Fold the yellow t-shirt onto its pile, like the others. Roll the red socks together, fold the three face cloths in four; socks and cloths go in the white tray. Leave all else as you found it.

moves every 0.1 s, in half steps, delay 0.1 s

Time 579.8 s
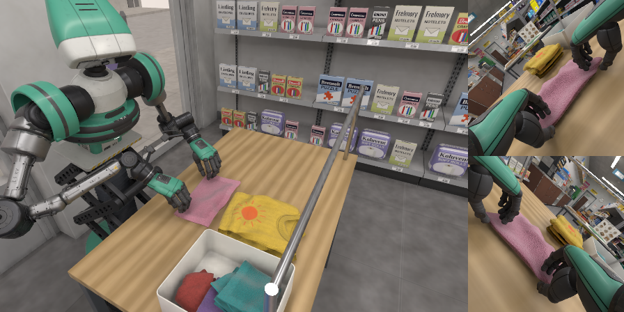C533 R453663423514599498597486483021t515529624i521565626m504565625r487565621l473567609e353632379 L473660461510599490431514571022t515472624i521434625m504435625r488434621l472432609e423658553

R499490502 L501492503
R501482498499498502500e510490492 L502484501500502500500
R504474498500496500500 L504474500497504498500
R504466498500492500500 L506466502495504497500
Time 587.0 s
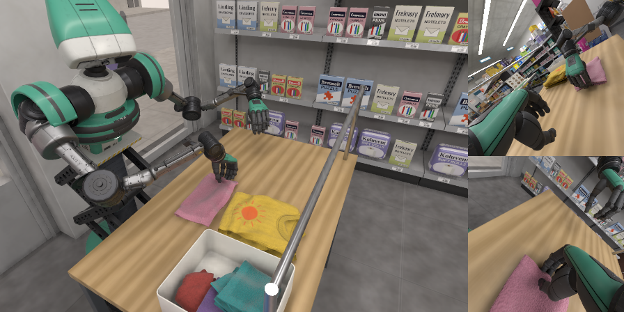C533 R486665460496599491544510589007t515537623i521558624m504560625r487556621l473558610e408626402 L522638507505591458489542590032t515477624i521430625m504429625r488428621l472427609e448640569

Rt501505498i500496499m500498499r500499500l500499500
hold
Rt501505499
Rr500499500
Rl500499500
Rt501506498m500497499r500499500
Rr500499500
hold
Rm501498500
R500500500
R500498500i499496499e500494496
R498492499503500499500m500498499r500499500l500499500
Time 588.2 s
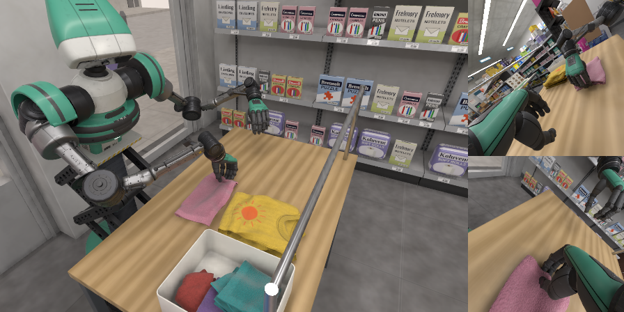C533 R486665460496599491544510589003t515539622i521557624m504558625r487555622l473556609e408626401 L522638507505591458489542590032t515477624i521430625m504429625r488428621l472427609e448640569

R497484498
R496478495504500498500i500496499
R497474493505500496500
R497474493507500497500
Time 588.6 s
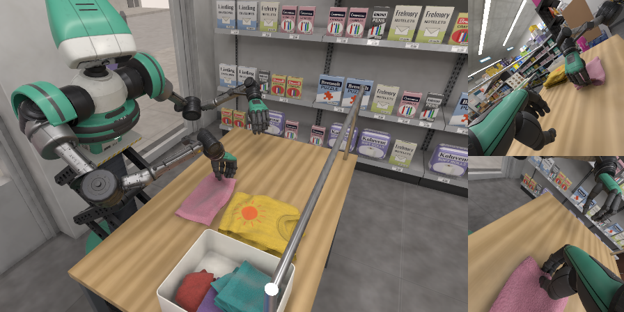C533 R486662460497600492544508589002t516540622i520556624m504557624r487554622l473556609e408625400 L522638507505591458489542590032t515477624i521430625m504429625r488428621l472427609e448640569

R495474492507500497500
R494476491507500497500
R493474488507500497500
R493474486509500497500m500498500
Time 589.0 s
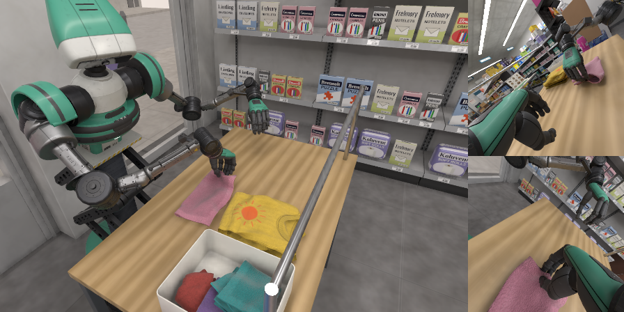C533 R485657459499600497544503590001t516540622i521556625m504557624r487554622l473555609e406625397 L522638507505591458489542590032t515477624i521430625m504429625r488428621l472427609e448640569

R490474482509500497500
R490474479510500495500
R488474478513500494500t500505499i500496499r500499500
R487476475513500494500l500499500
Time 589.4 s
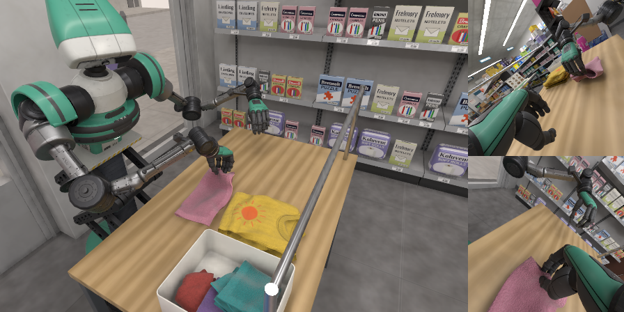C533 R483652455502600503544496590001t516540622i521556625m504557625r487554622l473555609e403626394 L522638507505591458489542590032t515477624i521430625m504429625r488428621l472427609e448640569

R486478474513500494500m500498499
R485480471513500494500t500506499r500499500
R485482469513500494500t500506498i500495498m500497499l500499500
R482484465514500493500r500499500
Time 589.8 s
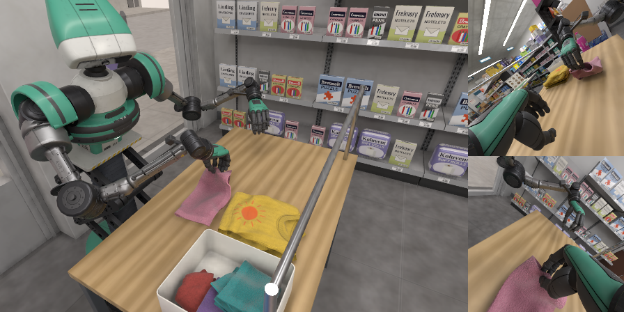C533 R481647450507599513544486589001t516541623i521556625m504557625r487553622l473555609e397627390 L522638507505591458489542590032t515477624i521430625m504429625r488428621l472427609e448640569

R480486461517500492500t500506498r500499500l500499500
R479488458517502492500
R481488459516502494500
R483490468513502494500
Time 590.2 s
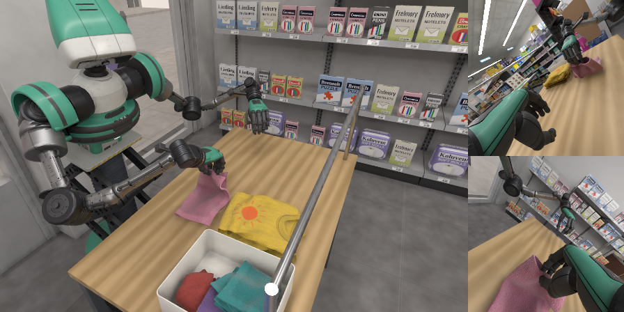C533 R477644443512596524543473586000t516541623i521556625m504556625r487552622l473554610e388630386 L522638507505591458489542590032t515477624i521430625m504429625r488428621l472427609e448640569

R486494477509500497500
R493498486504500498500
hold
hold
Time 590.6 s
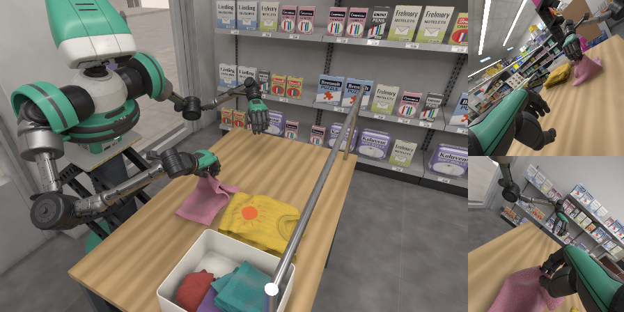C533 R475643438515594530543466584000t516541623i521556625m504556625r487552622l473554609e383631384 L522638507505591458489542590032t515477624i521430625m504429625r488428621l472427609e448640569

hold
hold
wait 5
R501500503
R503500507499500502500
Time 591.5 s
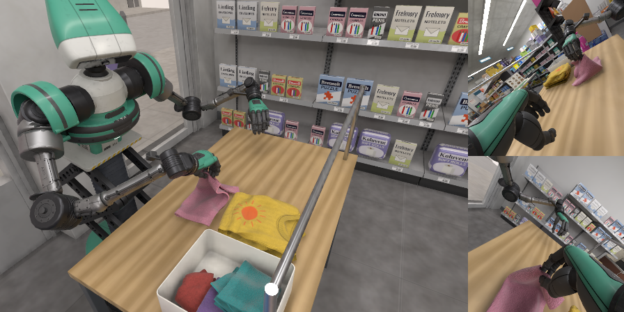C533 R475643438515594530543466584000t516541623i521556625m504556625r487552622l473554609e383631384 L522638507505591458489542590032t515477624i521430625m504429625r488428621l472427609e448640569

R506502513496500502500
R509504520493498503500
R511506524491498503500
R512504526488498504500
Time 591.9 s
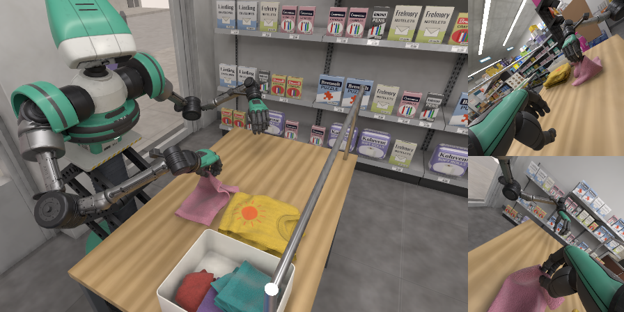C533 R476644441514595527543470585000t516541623i521556625m504556625r487552622l473554609e385631385 L522638507505591458489542590032t515477624i521430625m504429625r488428621l472427609e448640569

R512506529488500507500e529484507
R515506529488500507500
R513508528490500505500
R512510526491498503500
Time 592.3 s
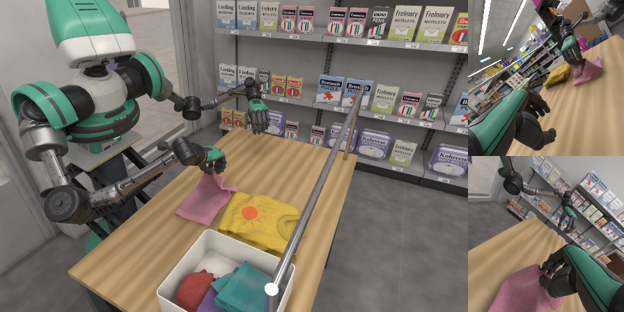C533 R479645446509598519544479587000t516541623i521556625m504556625r487552622l473554609e391628387 L522638507505591458489542590032t515477624i521430625m504429625r488428621l472427609e448640570

R512512526491500503500
R513514528490500505500
R513518528490500505500
R515520529491500503500
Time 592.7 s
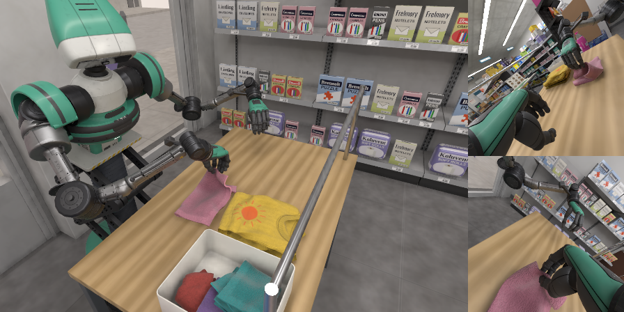C533 R481648451506599512544486589000t516541623i521556625m504556625r487552622l473554609e397627390 L522638507505591458489542590032t515477624i521430625m504429625r488428621l472427609e448640569

R513522528491500503500
R513518525491500503500
R509514520493500503500
R506510513r500499500
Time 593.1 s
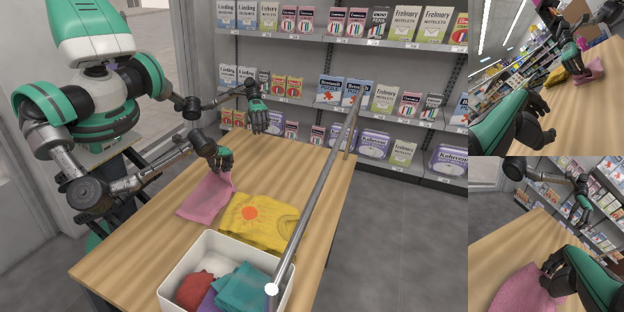C533 R484652456503600506544494590000t516541623i521556625m504556625r487552622l473554609e402626394 L522638507505591458489542590032t515477624i521430625m504429625r488428621l472427609e448640569

hold
hold
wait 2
R502504501497500501500
R501508503
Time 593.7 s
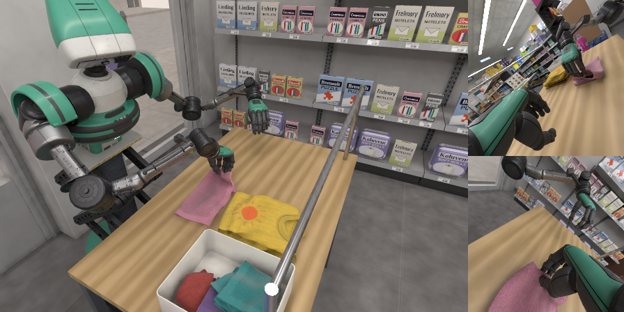C533 R485653458503600505544494590000t516541623i521556625m504556625r487551622l473554609e403626395 L522638507505591458489542590032t515477624i521430625m504429625r488428621l472427609e448640569

R503512507496500502500
R503516509493500503500
R504522512492500505500
R504524512492500505500
